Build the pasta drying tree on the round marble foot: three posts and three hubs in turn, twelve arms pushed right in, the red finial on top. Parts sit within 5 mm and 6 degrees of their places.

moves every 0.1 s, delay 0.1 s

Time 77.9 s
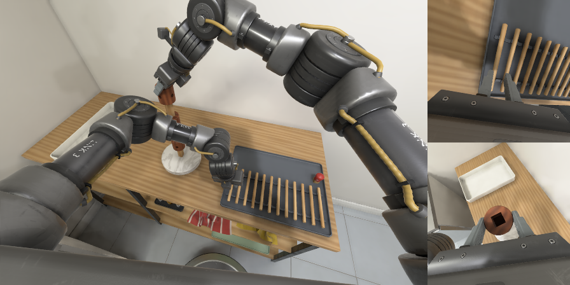C550 R458575377445576534552500585057e549533324 L521663332524596514594481473024e449571334

L499530501501500500500
L499523501
L500516499
L500509500
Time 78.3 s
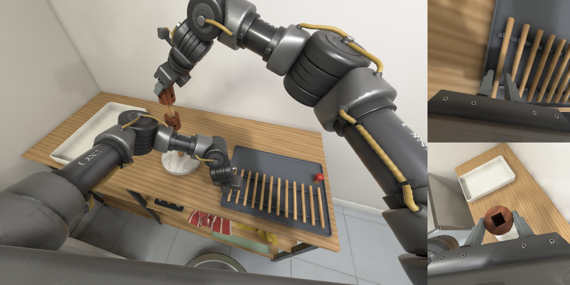C550 R458575377445576534552500585057e549533324 L521673332524596515594481473024e448581331

L500505500
L500502501
hold
L500500501500500499476
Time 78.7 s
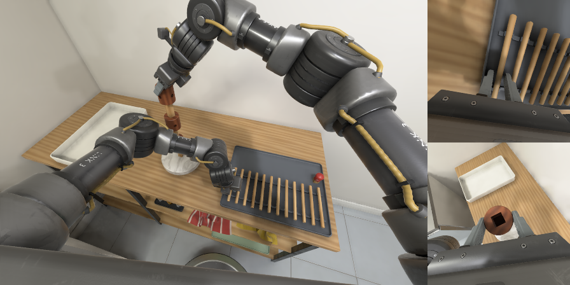C550 R458575377445576534552500585057e549533324 L521675332524596515594481473024e448583331

hold
hold
hold
hold
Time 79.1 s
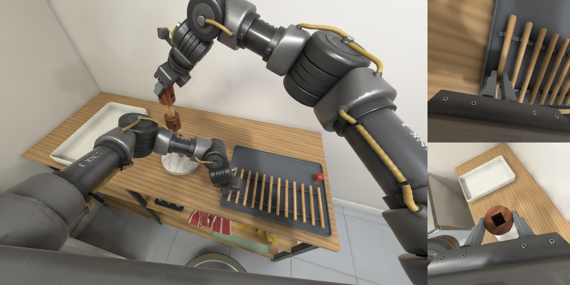C550 R458575377445576534552500585057e549533324 L521675332525596515594480473011e447583331

hold
L500489500
L497477499499500499500
L484470493498495492500
L467473485496490484500e429498502
L448480481494487479500e398508490
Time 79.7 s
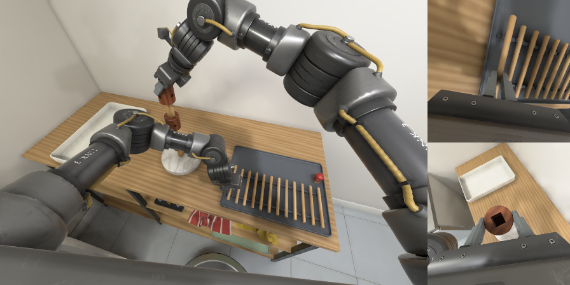C550 R458575377445576534552500585057e548533324 L520669332526595515594479473011e443580332

L435486482493488478500e384512474
L427491487494489480500e380512458
L426492495495490482500e388504447
L426492504495491484500e401494442
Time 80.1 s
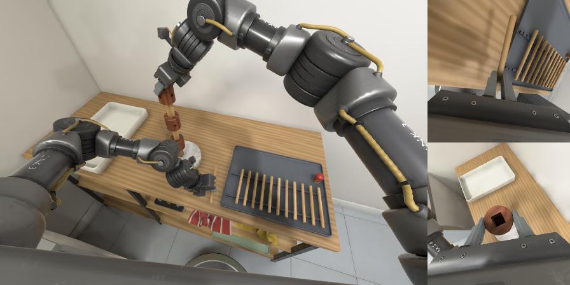C550 R458575377445576534552500585057e549533324 L501662325546587514589455490011e403583325

L426492513495492485500e415485441
L428491523495493485500e433481446
L431491531496493486500e450479455
L435491540496494487500e465480467
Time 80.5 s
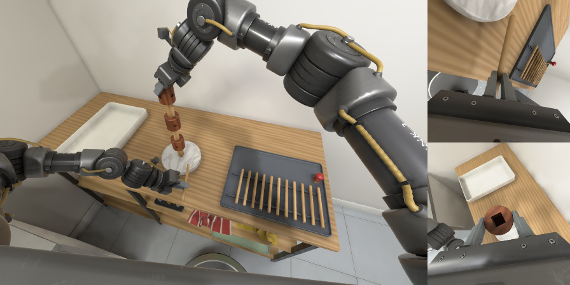C550 R458575377445576534552500585057e549533324 L473659327562577515578437503011e370578304

L441490547497495489500e479483480
L449489555497495490500e492489494
L456488562498496490500e502494505
L467488568499497491500e513500517
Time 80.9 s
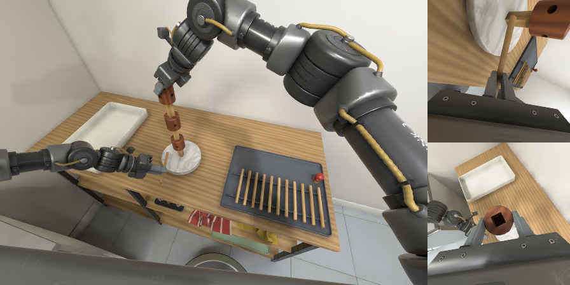C550 R458575377445576534552500585057e549533324 L446654345573566517565425513011e361572295

L476488572500498492500e524505529
L490489573500498493500e534507537
L501489572501499493500e543508542
L515490568502500495500
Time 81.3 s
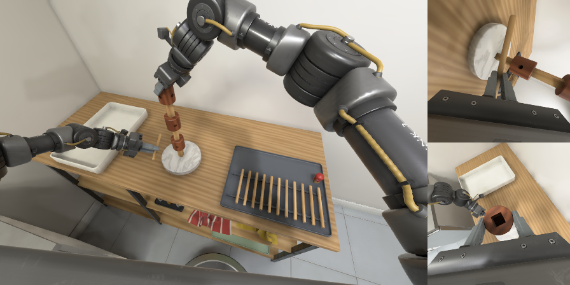C550 R458575377445576534552500585057e549533324 L436650372580557519555418515011e369573304

L526490564504500496500
L538493557505501497500
L547496548507503497500
L552500530508505498500
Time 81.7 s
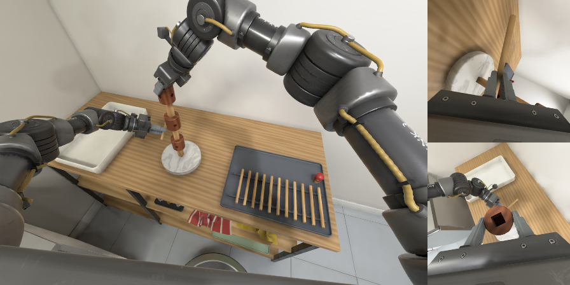C550 R458575377445576534552500585057e549533324 L444645396584551520549414512011e390577320

L550503513509505499500
L533504498507503500500
L514502490
L500500489
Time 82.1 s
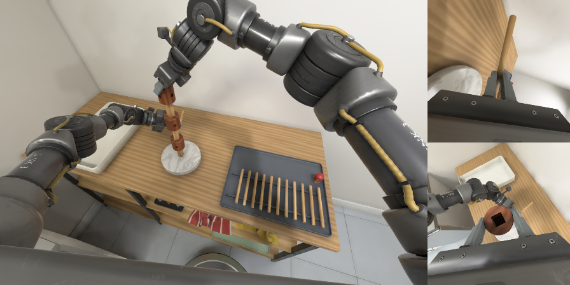C550 R458575377444576533552500585057e548533324 L461645403586547520548412500011e405580326

L499500492
hold
hold
hold
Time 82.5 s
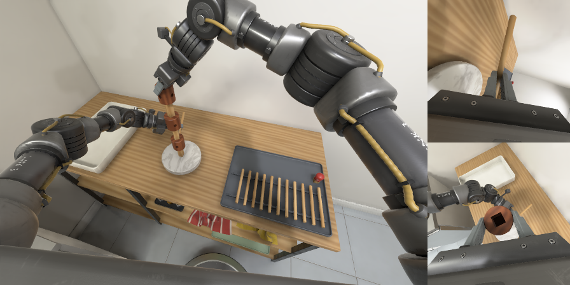C550 R458575377445576534552500585057e549533324 L462645400586547520548412499011e401580325

hold
hold
hold
hold
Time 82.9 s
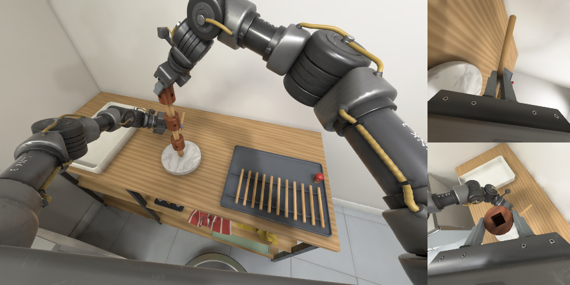C550 R458575377444576534552500585057e549533324 L461645400586547520548412499011e400580325

hold
L501501498500500500504
L501501496499500499500
L500501493
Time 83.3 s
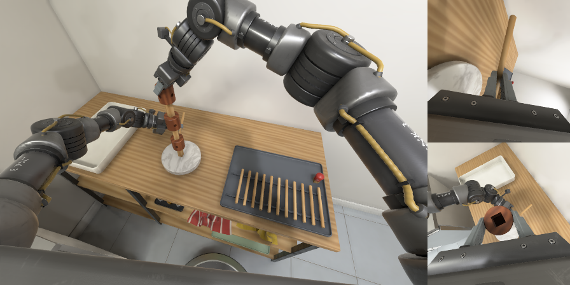C550 R458575377445576534552500585057e548533324 L462646400586547520548412499011e400580324

L500501492
L500501490
L500501488
L500500488
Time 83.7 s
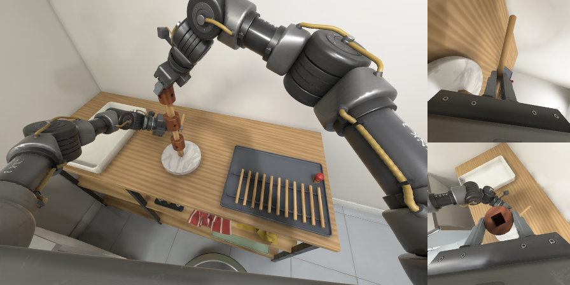C550 R458575377445576534552500585057e549533324 L462646397586546520547412500011e397580323

L500500490
L500500494
L500500496
hold
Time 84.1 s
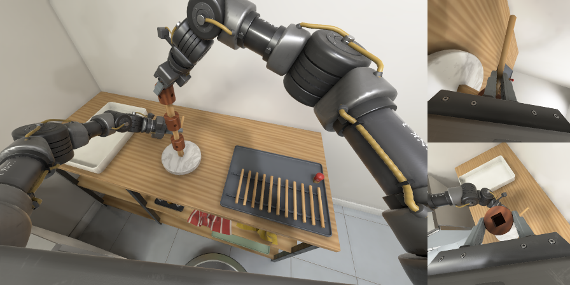C550 R458575377445576534552500585057e549533324 L462646393586546520547412500011e392580320

hold
hold
L500501500498500500500
L500502500496500500513
hold
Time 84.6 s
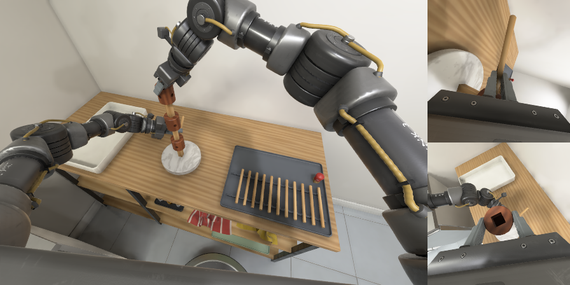C550 R458575377445576533552500585057e549533324 L462646393586546520547412500011e392580320

hold
hold
hold
hold
hold
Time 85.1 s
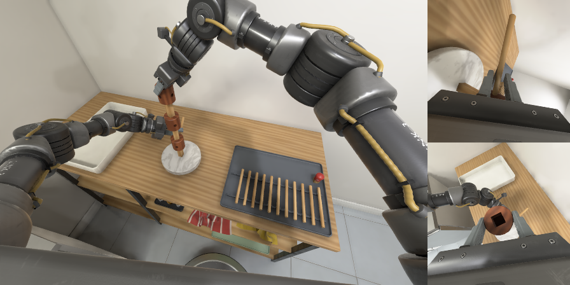C550 R458575377445576534552500585057e549533324 L462646393586547518547412503024e393580321

R500503500499499499500 L490495501
L478491501
L460491496503500496500
L450497485505501491500
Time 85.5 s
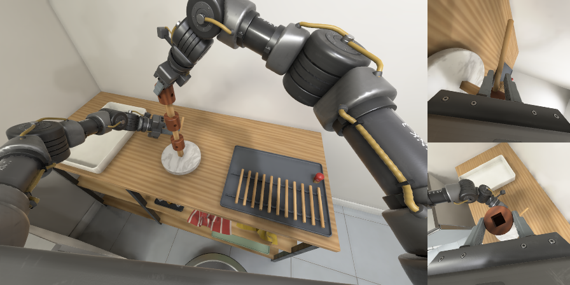C550 R458575377444576533551501586057e548532324 L458644393586547519547412503024e390579320

L452510466507502490500e463513466
L469519449508502491500e460516459
L493523435506503496500
L512519431505503501500
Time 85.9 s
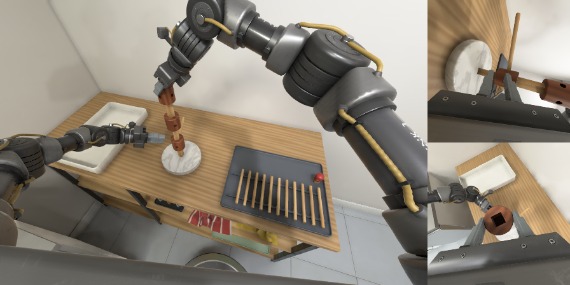C550 R458575377445577533551500586057e549532324 L442648379591535520537407494024e378582309

L530513434503504506500
L541511438502504510500
L551507445501505512500
L556505451500506514500e503495507
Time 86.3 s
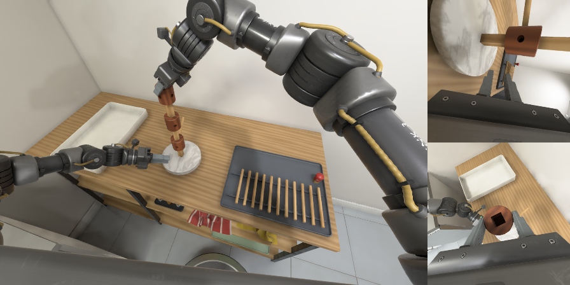C550 R458575377445577533551500586057e548532324 L453653354589542518545411488024e367583297

L561504457500506516500e514497519
L564503463499506517500e526500530
L567502469499505518500e539503539
L568501476499506520500
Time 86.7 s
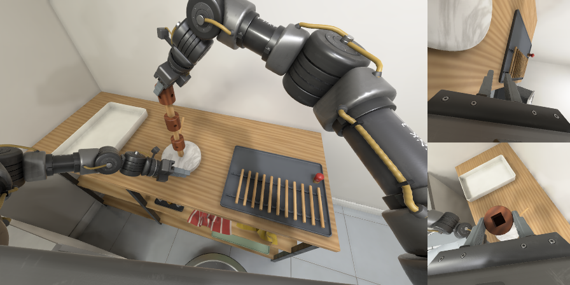C550 R458575377445577533551500586057e548532324 L476655338579560511561422484024e371582302

L569501481498506521500
L570501485498506523500
L570503489497506525500e608482556
R501503500 L569504492497507527500e624475547
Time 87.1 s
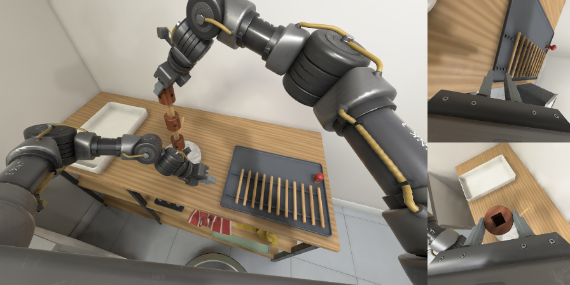C550 R458575377445577533551500586057e548532324 L499655331564577505576438481024e396582321

L563509496497507528500e629473530
L554514496497506528500e624478511
L537518498497505523500
L520519498497503516500
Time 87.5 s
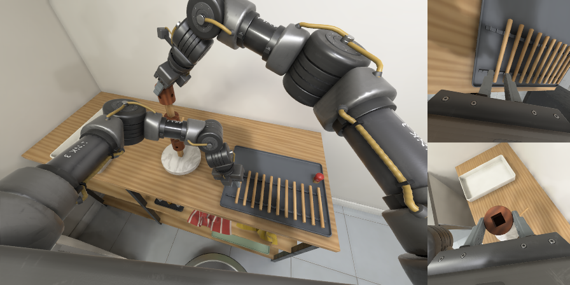C550 R458575377444576533551501586057e548532324 L525659329529596497592471475024e441573334

L507514499498502508500e531506492
Le511505496
hold
L500500501501500500500
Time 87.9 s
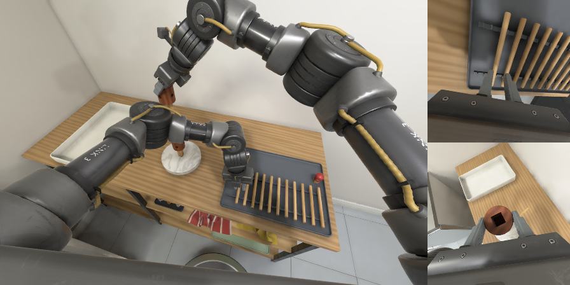C550 R458575377445576533551500586057e548533324 L529664328519598494594480473024e459574332

hold
hold
L500512501
L500523502
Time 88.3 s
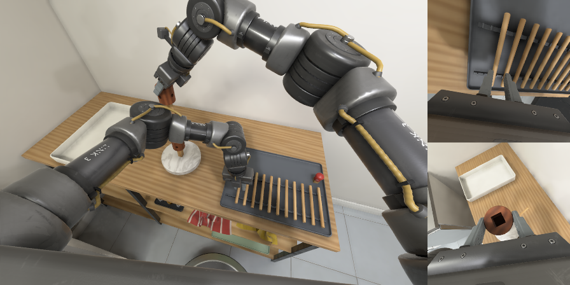C550 R458575377445576533551500586057e548532324 L529664329519598495594481473024e459574332

L500528501
L500523501
L500516500
L500510500
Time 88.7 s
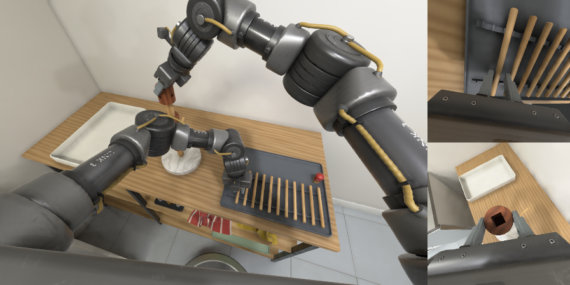C550 R458575377445576533551500586057e548532324 L529673329518598495594481473024e460579329

hold
L500502500
hold
L500500501500500500476
L500500501
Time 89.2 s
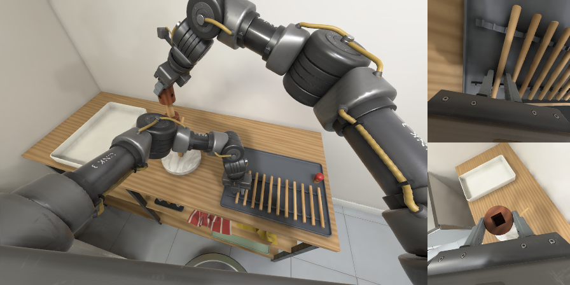C550 R458575377445576533551500586057e548532324 L529675329519598495594481473024e461581329

hold
hold
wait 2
L500489500
L497477499500500499500
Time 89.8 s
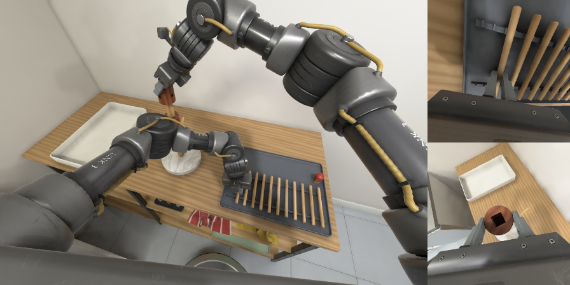C550 R458575377445576533551500586057e548532324 L529675329519598495594481473011e461581329

L487465497500499495500
L472463493500498490500
L453468489499497486500e416493511
L438476486498496485500e400500501
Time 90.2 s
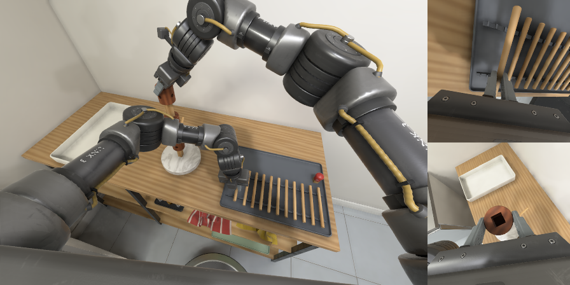C550 R458575377444576533551501586057e548533324 L524664328524597496593476474011e449577332

L430483486498496485500e394502489
L427486488498496486500e392502477
L427487493499496487500
L426488499499495488500
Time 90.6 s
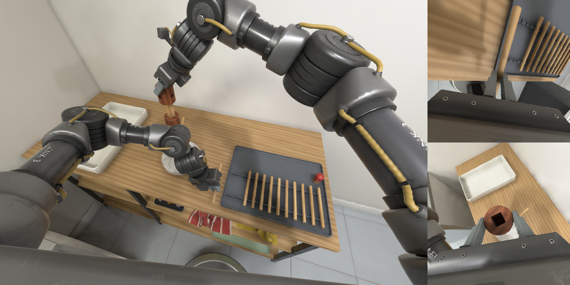C550 R458575377445577533551500586057e549533324 L500656323542591496588458479011e412576330

L427487506499494488500
L426486512499494488500
L429485520499494488500e432478446
L432483528499493489500
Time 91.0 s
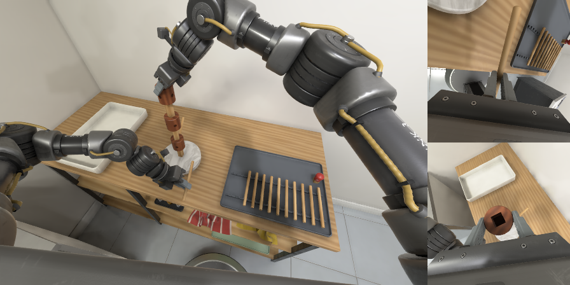C550 R458575377445576533551500586057e548533324 L472651324556583499582444486011e376574311

L437481537500492490500
L442480544500491490500
L450478552500490490500
L457476560500490491500
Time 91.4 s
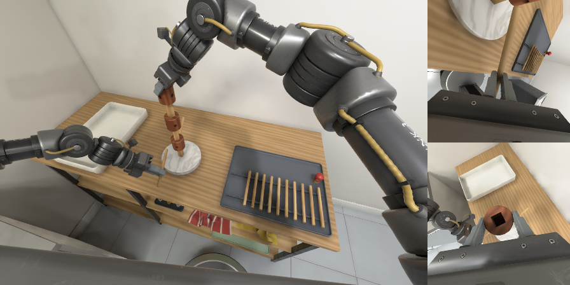C550 R458575377445577533551500586057e548533324 L448644337567574505574433494011e359566295

L469474567500489491500
L480472571500488492500
L494471573500487492500e517496524
L505469573501486493500
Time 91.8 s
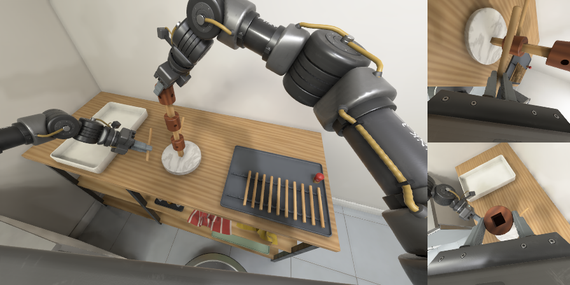C550 R458575377445577533551500586057e549532324 L435634361574565515566425504011e359563296

L516468572501485492500
L524467569501484492500
L532467560500482490500
L536468550500481488500
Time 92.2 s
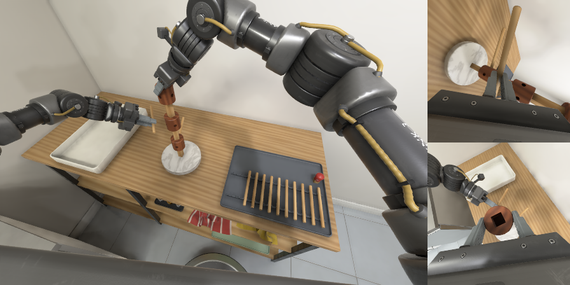C550 R458575377445577533551500586057e548532324 L438622387577557529556418515011e368563307

L529479525500486491500
L519490503
L508499491e495501496
L504501492e496498497
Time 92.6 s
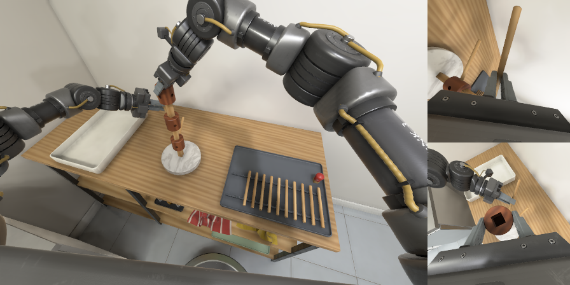C550 R458575377444576533551501586057e548532324 L449613399576549543543413524011e373566311

hold
L502501499
hold
hold
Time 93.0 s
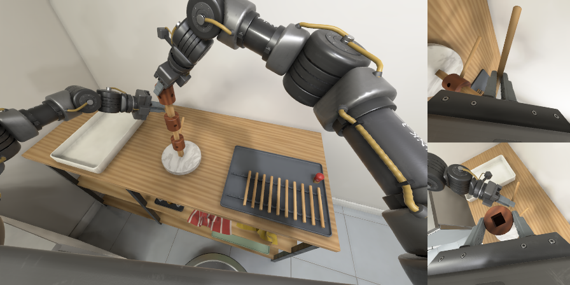C550 R458575377445577533551500586057e548532324 L450613397576549543543413524011e372566310

L500500500
L500500499500500500504
L502501498
L503502496499500500500
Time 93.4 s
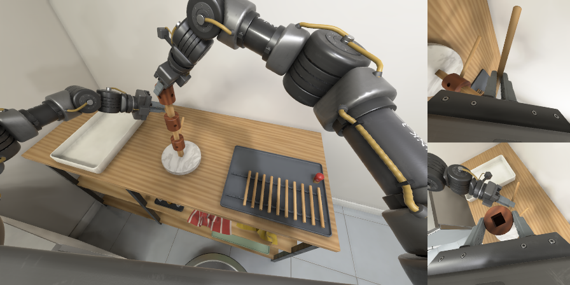C550 R458575377445577533551500586057e548532324 L450613397576549543543413524011e372566310

L504501494
L504500492
L505500490
L505500490
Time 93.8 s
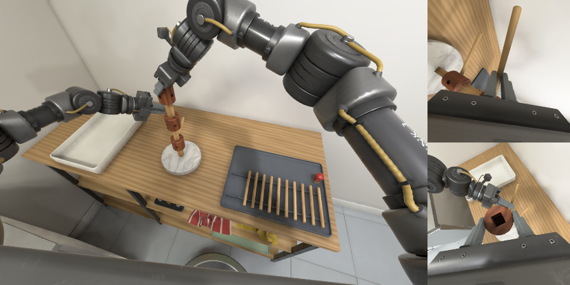C550 R458575377445576533551500586057e548532324 L451613395576549542543413524011e371566309

L506500491
L505501494
L504501496
L502501497
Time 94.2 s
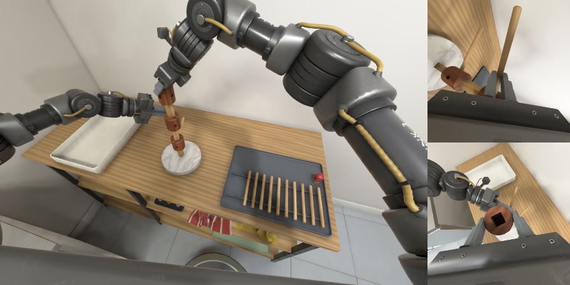C550 R458575377445577533551500586057e548532324 L453613392576549543543413524011e370567308

hold
L500500500
hold
hold
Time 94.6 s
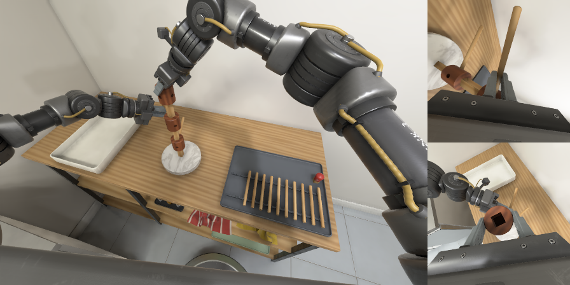C550 R458575377445577533551501586057e548532324 L454613391576549543543413524011e369567307

L500501500498500499500
L500501500497500498513
L500501500497500498500
hold
hold
